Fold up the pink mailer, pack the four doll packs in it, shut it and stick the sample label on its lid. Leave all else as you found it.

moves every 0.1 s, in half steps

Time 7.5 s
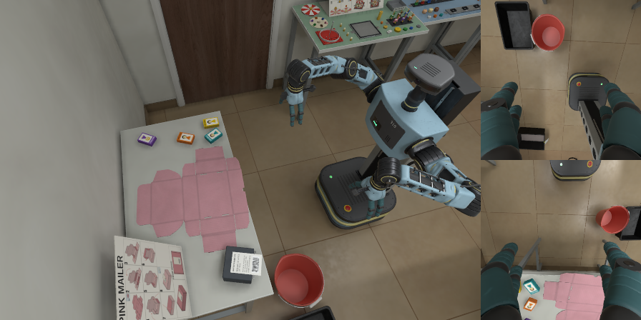C558 R552740458500600500529500404112t519434631i519566631m481566631r481434631e611716498 L616756362500600500471500596112t519566631i519434631m481434631r481566631e688722349

R503500503 L501498502
R503498503 L501496502
R503492503e499494498 L503490503e497492500
R503482503e498484501 L503482503e497482500
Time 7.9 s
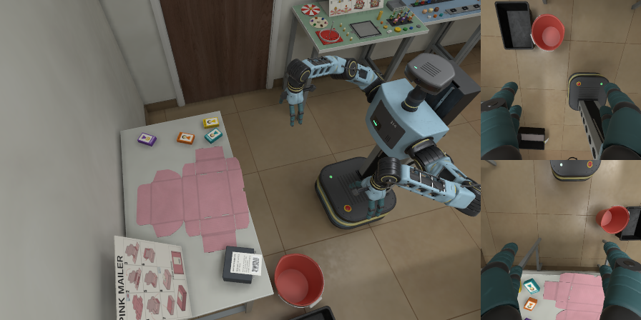C558 R552739458500600500529500404112t519434631i519566631m481566631r481434631e610716498 L616755362500600500471500596112t519566631i519434631m481434631r481566631e688722349

R504472505e498472501 L503472503e498470501
R504464505e499466498 L503462503e498462501
R503456503e498462494 L500452503e496454501
R503446503e498462488 L500444503e496450501
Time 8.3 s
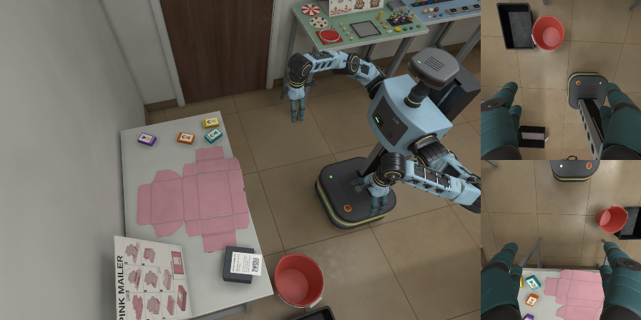C558 R553732458500600500529500404112t519434631i519566631m481566631r481434631e611709498 L616748362500600500471500596112t519566631i519434631m481434631r481566631e688716349

R503438503e496472474 L501438502e495446504
R503442503e496468480 L503442503e497448503
R503446503e497462487 L503444503e497448503
R503450503e499454498 L501448504e497448500
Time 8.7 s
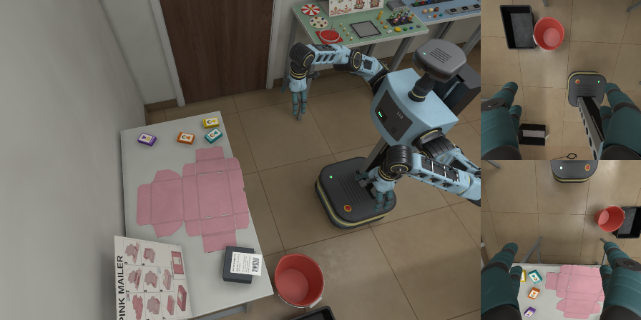C558 R552721458500600500529500404112t519434631i519566631m481566631r481434631e610702495 L616737362500600500471500596112t519566631i519434631m481434631r481566631e688706349

R503452503e498448501 L501450504e497448500
R504448505e499452496 L501446504e496446501
R504450505e499452498 L501448502e498448501
R504448505e498458494 L501446502e497450503
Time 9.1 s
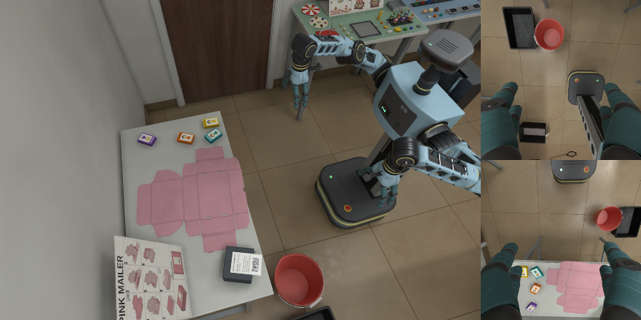C558 R552712458500600500529500404112t519434631i519566631m481566631r481434631e610693495 L616728362500600500471500596112t519566631i519434631m481434631r481566631e688696349

R503452503e499454498 L501450502e497450500
R503450503e499454496 L503448503e497450500
R503452503e500448503 L503450503e497450500
R504450505e499450498 L503448503e498448501
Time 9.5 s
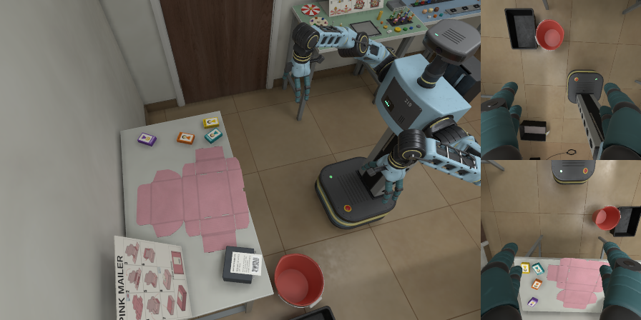C558 R552702458500600500529500404112t519434631i519566631m481566631r481434631e610684495 L616719362500600500471500596112t519566631i519434631m481434631r481566631e688687349

R504450505e498450501 L501450504e498448501
R504448505e499452498 L501448504e496448501
R504448505e497454497 L503446503e496448501
R504450505e500452500 L501448502e497450500
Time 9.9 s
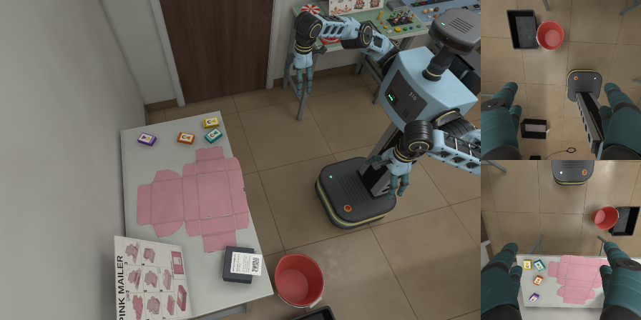C558 R552693458500600500529500404112t519434631i519566631m481566631r481434631e610674495 L616709362500600500471500596112t519566631i519434631m481434631r481566631e688678349

R504452505e499452498 L501448502e498450501
R504452505e499456496 L503450503e496450501
R504450505e496460493 L501448504e497450503
R504452505e497458497 L501450504e496450501
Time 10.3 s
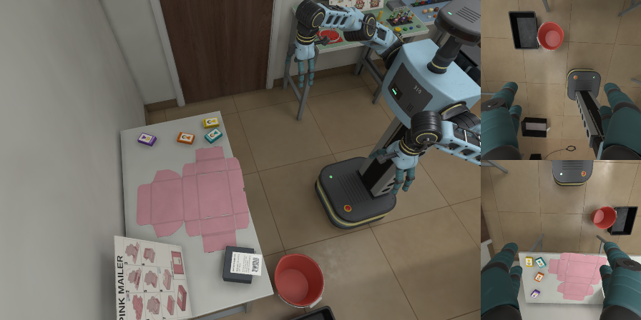C558 R552685458500600500529500404112t519434631i519566631m481566631r481434631e610665495 L616701362500600500471500596112t519566631i519434631m481434631r481566631e688669349

R503454503e497454500 L503452503e497452500
R503454503e500448503 L503452503e497450500
R504450505e500448503 L503448503e497448500
R504448505e499452498 L503446503e497448503
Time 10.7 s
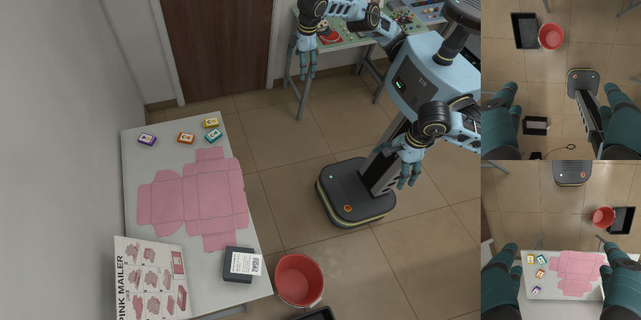C558 R552675458500600500529500404112t519434631i519566631m481566631r481434631e610656495 L616691362500600500471500596112t519566631i519434631m481434631r481566631e688660349

R504448505e499454496 L503446503e497448503
R504452505e500448503 L501450504e497448500
R504458505e500438516 L501458504e497450500
R504468505e500444518 L503466503e499460498
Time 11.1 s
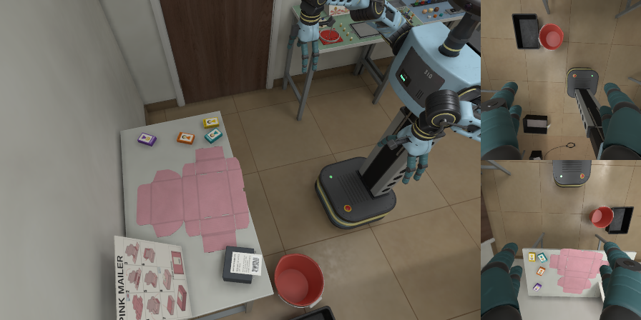C558 R552667458500600500529500404112t519434631i519566631m481566631r481434631e610646496 L616683362500600500471500596112t519566631i519434631m481434631r481566631e688651349

R502478506e501464510 L503476503e499472498
R504488505 L503486503
R504494505
hold
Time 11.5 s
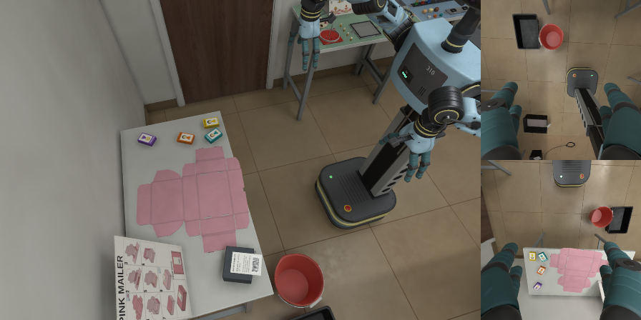C558 R552665458500600500529500404112t519434631i519566631m481566631r481434631e611640498 L616681362500600500471500596112t519566631i519434631m481434631r481566631e689647348

hold
hold
hold
L501498504498504501500
L498504510496516498500
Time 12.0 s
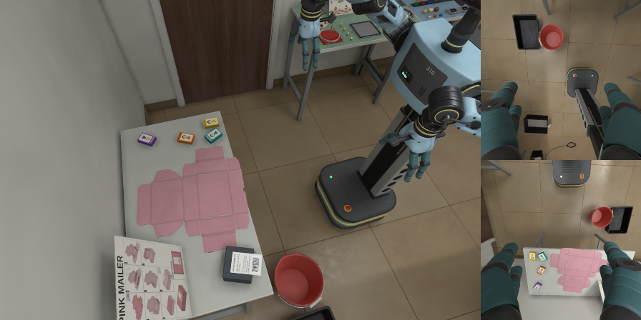C558 R552664458500600500529500404112t519434631i519566631m481566631r481434631e611640498 L616681362500600500471500596112t519566631i519434631m481434631r481566631e689647348

L491516521490536498500
L484528534486562496500
L479540549482590494500e459508504
L475548563479614491500e447514503
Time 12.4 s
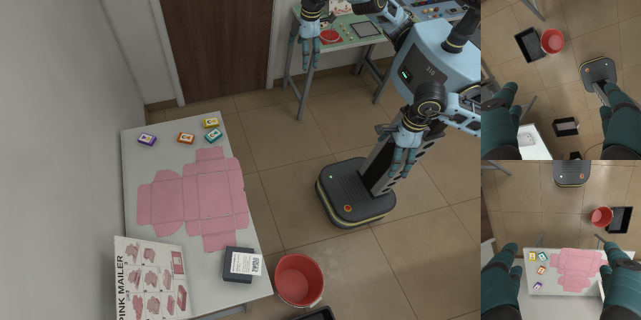C558 R552664458500600500529500404112t519434631i519566631m481566631r481434631e611641498 L613687368501600490515510598112t519566631i519434631m481434631r481566631e684647349

L474558574478634487500e440518504
L474564587479650484500e434522506
L479568599479664481500e431530506
L484568608480670483500e433538507
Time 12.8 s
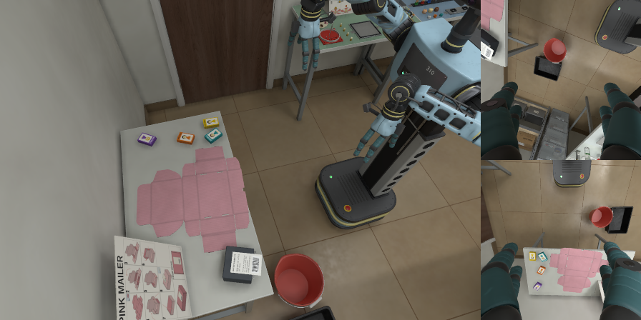C558 R552665458500600500529500404112t519434631i519566631m481566631r481434631e611640498 L608699384495597477590515542112t519566631i519434631m481434631r481566631e673651350

L491564613480672483500e434542509
L498556615483668486500e438550508
L505548614484658490500e444552508
L511538606485644494500e451554507
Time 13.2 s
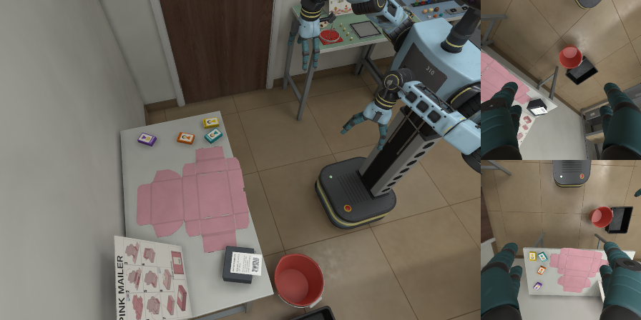C558 R552664458500600500529500404112t519434631i519566631m481566631r481434631e611640498 L607708402481596477588506453112t519566631i519434631m481434631r481566631e662659352

L513530593487624498500e460548508
L515520576490600501500e470542507
L512512558494574502500e480532504
L510506536496546501500e489522499
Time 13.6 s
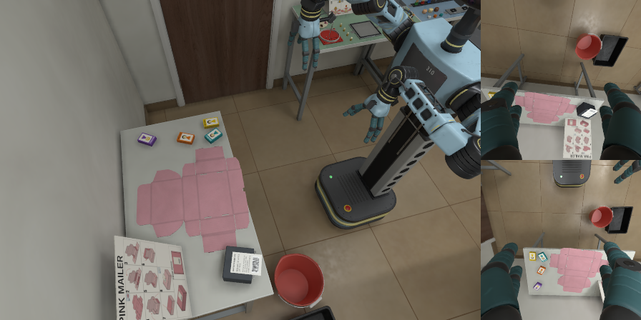C558 R552664459500600500529500404112t519434631i519566631m481566631r481434631e611641498 L609712417468594489535500406112t519566631i519434631m481434631r481566631e655666353

L507502518498522501500
hold
L503500503500502500500
hold
hold
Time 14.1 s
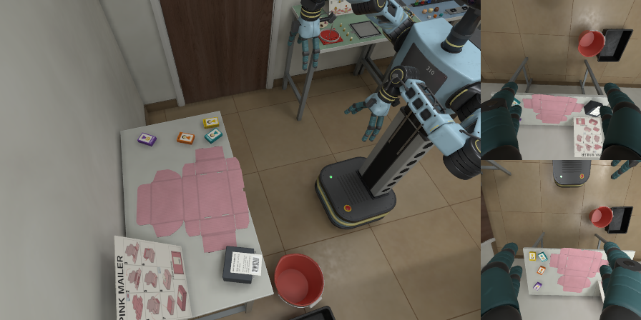C558 R552664458500600500529500404112t519434631i519566631m481566631r481434631e611641498 L609713419467594490529500404112t519566631i519434631m481434631r481566631e655668353

hold
hold
L504498502
hold
hold
L503498503
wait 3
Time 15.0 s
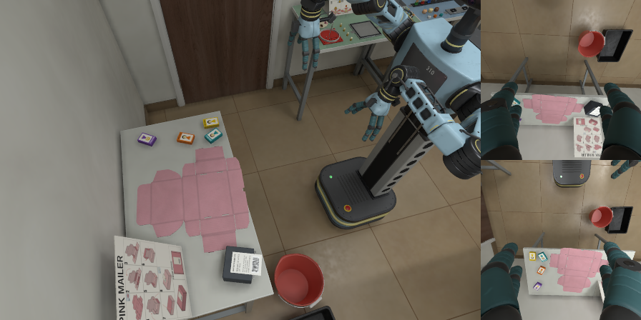C558 R552664458500600500529500404112t519434631i519566631m481566631r481434631e611641498 L609713419467594490529500404112t519566631i519434631m481434631r481566631e655667354

B501500500
B505500500
B511500500
B517500499
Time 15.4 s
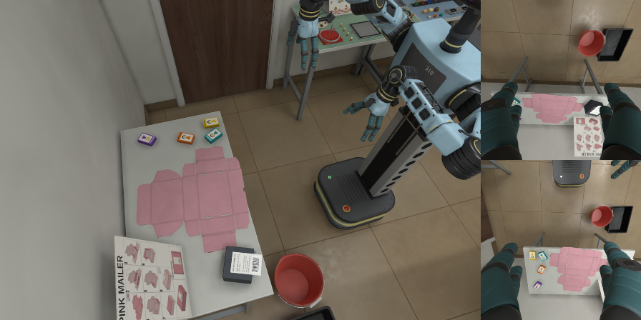C558 R550664458500600500529500404112t519434631i519566631m481566631r481434631e608641497 L607712418467594490529500404112t519566631i519434631m481434631r481566631e652667353

B523499499
L497500500 B528499499
B533499499
B538499498
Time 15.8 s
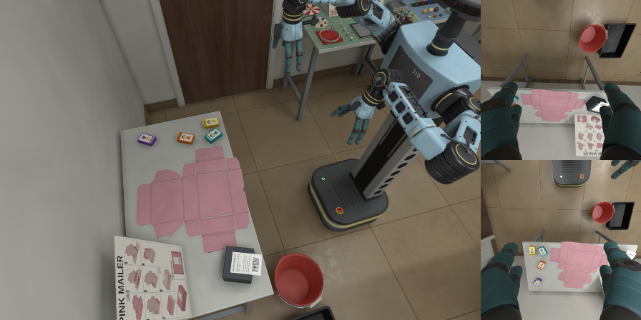C558 R537665455500600500529500404112t519434631i519566631m481566631r481434631e597641494 L593713415467594490529500404112t519566631i519434631m481434631r481566631e640668350

B542499498
B545499498
B549499498
B551499498
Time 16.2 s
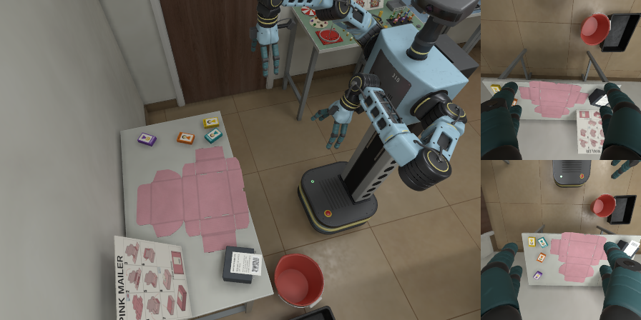C558 R517664450500600500528500404112t519434631i519566631m481566631r481434631e578641489 L573712410467594490528500404112t519566631i519434631m481434631r481566631e621667345

B553498498
B554498498
B555499498
B554499498
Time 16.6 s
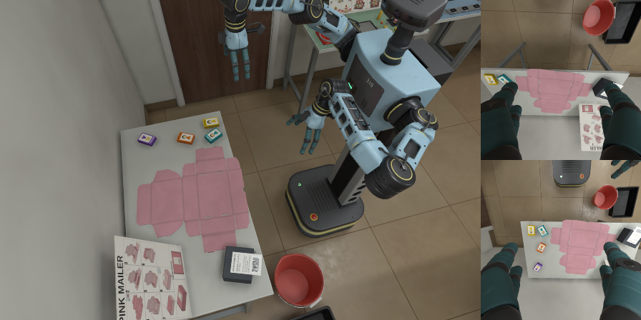C558 R496665446500600500528500404112t519434631i519566631m481566631r481434631e555641484 L552713405467594491528500404112t519566631i519434631m481434631r481566631e597667339

B553499498
B552498498
B550498498
B547499498
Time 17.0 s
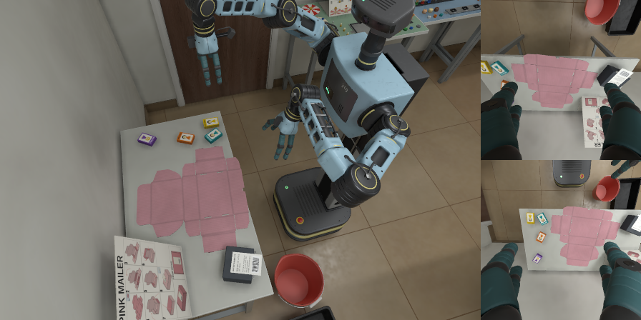C558 R474664440500600500527500404112t519434631i519566631m481566631r481434631e533640479 L530713400467594491527500404112t519566631i519434631m481434631r481566631e574667334

B544499498
B540499498
B535499498
B530499499
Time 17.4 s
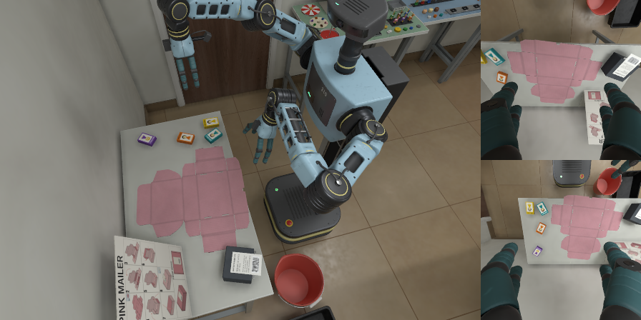C558 R454665437500600500526500404112t519434631i519566631m481566631r481434631e516640475 L510713395467594491526500404112t519566631i519434631m481434631r481566631e556667329

B525499499
B520500499
B514500499
B507500500
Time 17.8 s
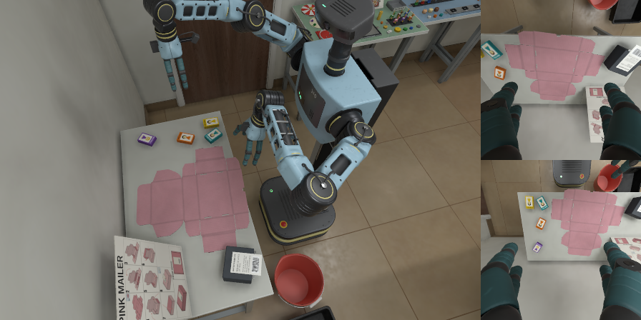C558 R447664435500600500526500404112t519434631i519566631m481566631r481434631e507640473 L503713394467594491526500403112t519566631i519434631m481434631r481566631e546667327

hold
hold
hold
hold
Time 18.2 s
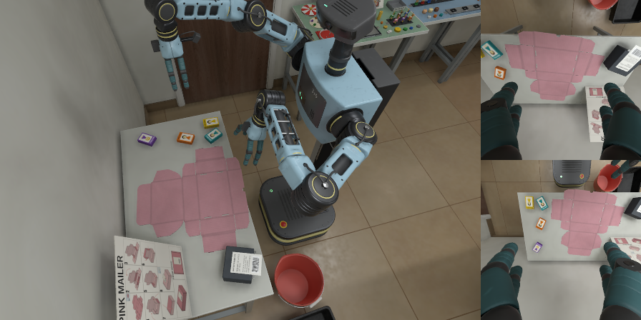C558 R448664435500600500526500404112t519434631i519566631m481566631r481434631e507640473 L504712394467594491526500403112t519566631i519434631m481434631r481566631e546667327

hold
hold
hold
hold
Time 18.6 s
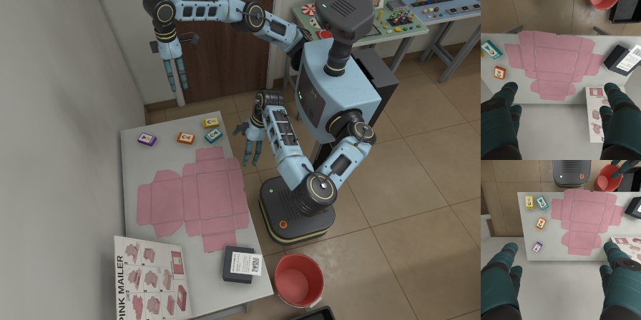C558 R447665435500600500526500404112t519434631i519566631m481566631r481434631e507641473 L503713394467594491526500403112t519566631i519434631m481434631r481566631e546667327

hold
hold
hold
hold
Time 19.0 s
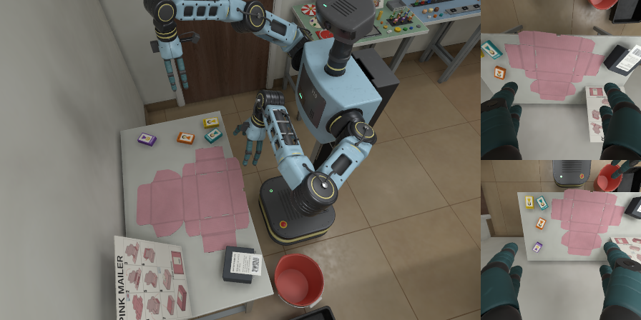C558 R447664435500600500526500404112t519434631i519566631m481566631r481434631e507641473 L503712394467594491526500403112t519566631i519434631m481434631r481566631e546667327

R504530505498502504500t500509500i500491500m500491500r500509500 L490520485501500504500t500490500i500510500m500510500r500490500
R507560505495502510500t500512500i500488500m500488500r500512500e504466586 L479540468501502507500t500488500i500512500m500512500r500488500
R511584504493504514500t500511500i500489500m500489500r500511500e497474605 L470556455502502512500t500489500i500511500m500511500r500489500
R513596502491504518500t500511499i500490499m500490499r500510499e486498604 L463566447500502513500t500489500i500511500m500511500r500489500
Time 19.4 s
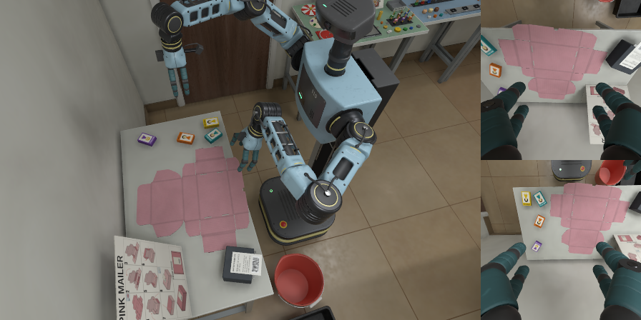C558 R447676435494600498524500403092t519446631i519554632m481554632r481446632e507636485 L498720388463593492525502403092t519554631i519445631m481445631r481555631e550671324

R514604501490504519500t500511500i500489500m500489500r500511500e476520596 L458574441502502514500t500489500i500511500m500511500r500489500
R513610500490502519500t500502500i500497500m500497500r500503500e474532584 L456578435502502514500t500495500i500508501m500508501r500492501
R513610500490504519500t500512500i500480500m500480500r500520500e482530565 L454578434503502516500i500501500m500501500r500499500
R511612501490504519500t500501500i500499500m500499500r500501500e484528553 L456578435501502517500t500498500i500502500m500502500r500498500
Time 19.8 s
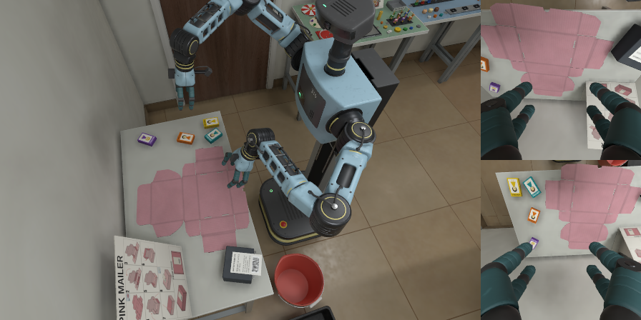C558 R448696435481598493522497402069t519457631i519542632m481542632r481458632e504640501 L490734376455589495524506403077t519547631i519453632m481453632r481547632e558679318

R513612502490504519500t500514499i500480499m500480499r500520499e482532544 L456578435501502517500t500484499i500523498m500523498r500477498
R513612502491504518500t500498499i500504499m500504499r500496499e479540537 L456578435500502516500t500498499i500503499m500503499r500497499
R513612502491504518500t500497500e476546531 L456578435502502514500
R510614502491504518500e472556526 L456578435503502516500t500507500
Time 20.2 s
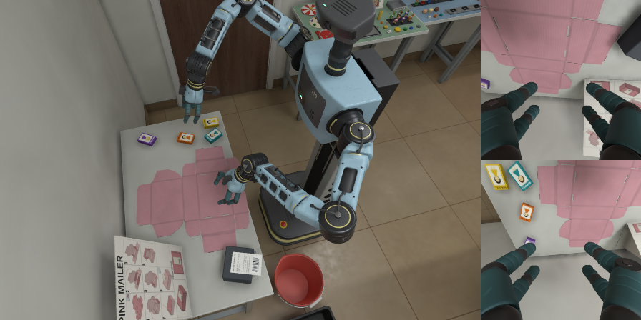C558 R450717435470595489520495402068t519457631i519541631m481541631r481459631e501646508 L481749365447585496522509403067t519543631i519459631m481459631r481541631e564686315

R510614502490504519500e473560523 L456578435501502517500
R510612502490504519500e473564518 L456578435501502517500
R511612501490504519500e474566509 L456578435501502517500
R510612502491504518500e474572506 L454578437503502516500
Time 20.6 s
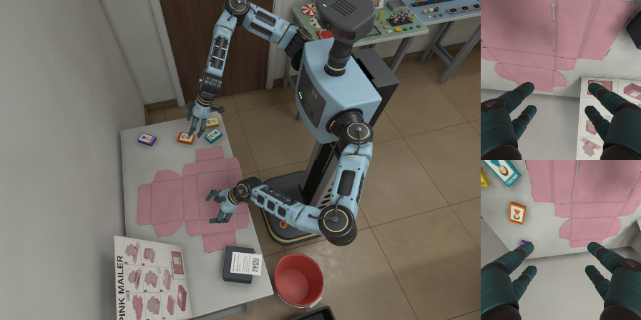C558 R451738435458590484518491402072t519456631i519544631m481544631r481456631e496657511 L472763353439579498519513403072t519544631i519456631m481456631r481544631e566691315

R510612502493504519500e474578501 L451578442502502514500
R510612502491504521500e477588501 L443580451502502514500
R507614502491504521500 L435580463501502517500
R505614503491504521500 L430580476501502517500
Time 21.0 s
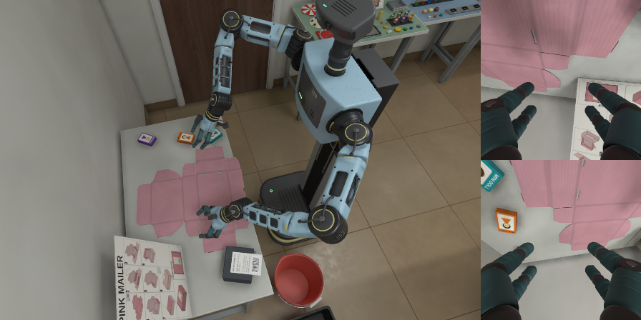C558 R452758435448583481517488402072t519456631i519544631m481544631r481456631e491672511 L461778344432574500516516403072t519544631i519456631m481456631r481544631e561698318

R496612501491504521500 L439568486502502514500
R480608498491504521500e496602483 L461542494
R462602495491504521500e502602480
R444592495491506521500e505592472
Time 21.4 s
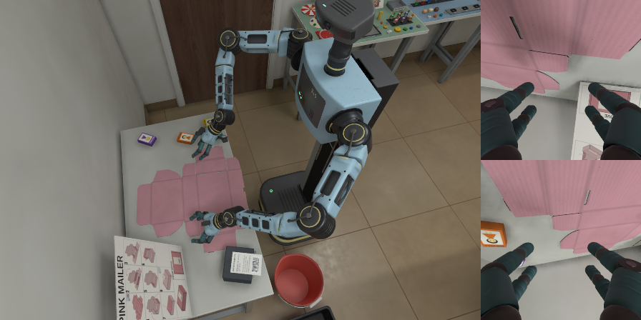C558 R447778434438575478516484402072t519456631i519544631m481544631r481456631e490689508 L454785343429571502515517403072t519544631i519456631m481456631r481544631e555705323

R444574495491504518500e506572466
R459544498
R480516501498502507500
hold
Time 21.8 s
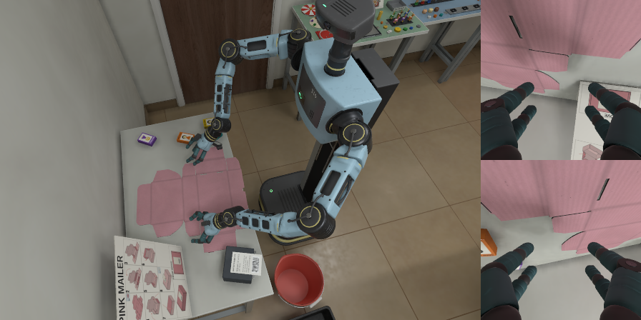C558 R441786433433570477515482403072t519456631i519544631m481544631r481456631e491698504 L454785343429570501515517403072t519544631i519456631m481456631r481544631e555705323

hold
R501498502
Re504512505
Re514540520
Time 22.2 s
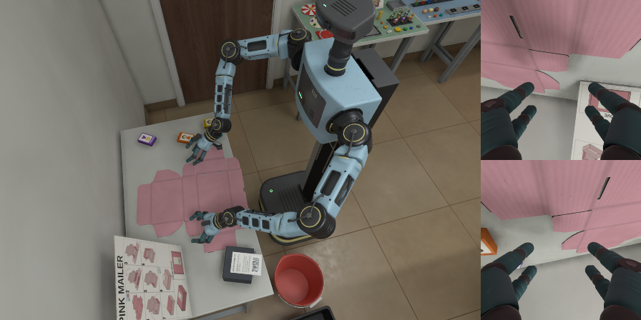C558 R441785433432570477515483403072t519456631i519544631m481544631r481456631e491699504 L454785343429570501515517403072t519544631i519456631m481456631r481544631e555705323

R501498502e527564535
R500498503500500500500e538578539
Re544582533
Re550582525
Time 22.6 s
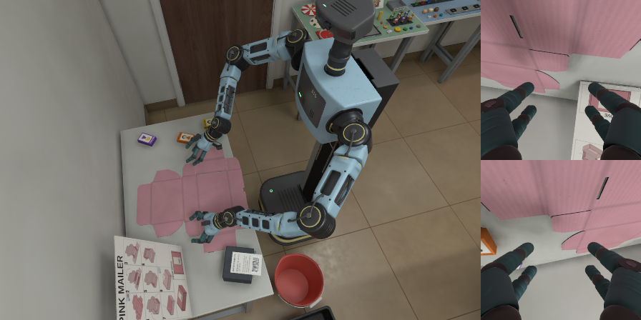C558 R441785433433571477515483403072t519456631i519544631m481544631r481456631e497711511 L454785343429570501515517403072t519544631i519456631m481456631r481544631e555705323

Re554582517
Re557580509
Re562578500
Re566576491
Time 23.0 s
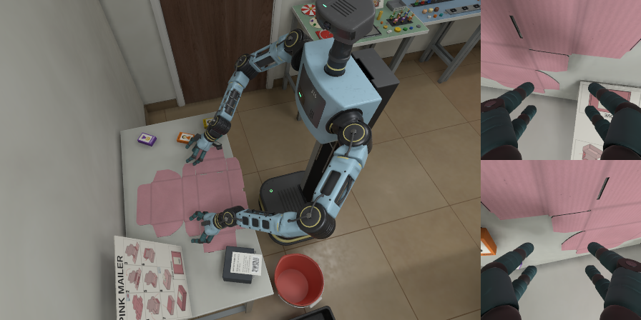C558 R441785433433571477515483403072t519456631i519544631m481544631r481456631e507726513 L454785343429570501515517403072t519544631i519456631m481456631r481544631e555705323

R501498502e570574480
Re575572471
Re579568460
Re581562447
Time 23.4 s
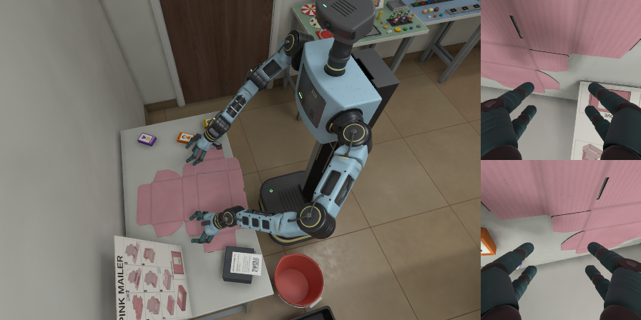C558 R441785433433571477515483403072t519456631i519544631m481544631r481456631e520739509 L454785343429570501515517403072t519544631i519456631m481456631r481544631e555705323

R500498503e580554437
Re563538447
R501498502
hold
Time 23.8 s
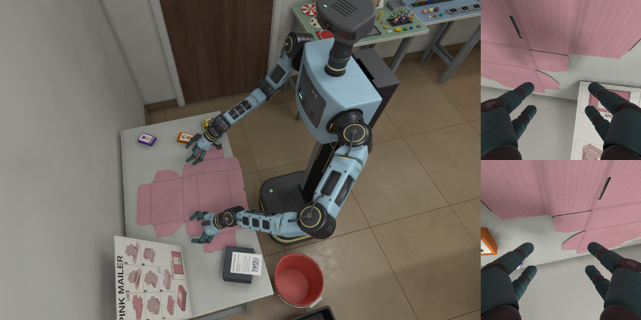C558 R441785433433571477515483403072t519456631i519544631m481544631r481456631e532746500 L454785343429570501515517403072t519544631i519456631m481456631r481544631e555705323

hold
hold
hold
R490530498 L492532499
R480560498 L483562499
